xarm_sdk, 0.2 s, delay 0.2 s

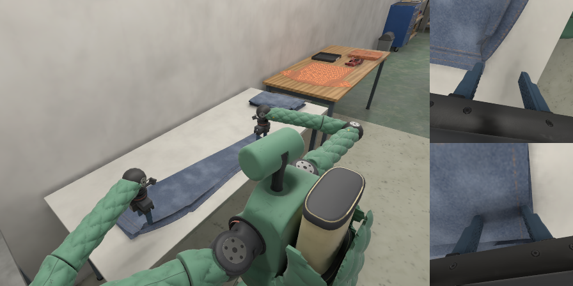R 505 -620 21, 0 0 -100, -7 -100 0, 61. L 485 291 119, 0 1 -100, -100 0 0, 57. Base. Camera -236 599 955, 57 -60 -56, -74 -67 -5
right.set_servo_cartesian([504.7, -620.5, 21.1, 180.0, -0.3, -4.0])
right.set_gripper_position(474)
left.set_servo_cartesian([484.7, 291.1, 118.5, -179.7, 0.4, -90.0])
left.set_gripper_position(443)
base.move(0.0, 0.0, 0.0)

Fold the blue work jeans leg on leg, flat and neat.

right.set_servo_cartesian([504.4, -619.0, 14.1, 180.0, -0.3, -4.0])
right.set_gripper_position(443)
left.set_servo_cartesian([484.5, 291.4, 118.6, -179.8, 0.4, -90.0])
